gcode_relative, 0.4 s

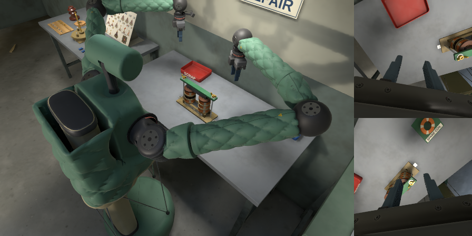R 653 -171 351, 0 -1 -100, -55 -83 1, 46. L 710 318 353, 0 1 -100, -54 -84 -1, 46. Base. Camera -223 -705 1092, 45 51 -74, 74 -67 -1

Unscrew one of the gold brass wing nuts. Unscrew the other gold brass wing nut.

T1 G91 G1 X-18.3 Y18.7 Z-29.5 A0.4 B0.1 C-15.6 S45.7
T2 G91 G1 X-37.1 Y-52.1 Z-30.2 A0.1 B-0.1 C-16.4 S45.9
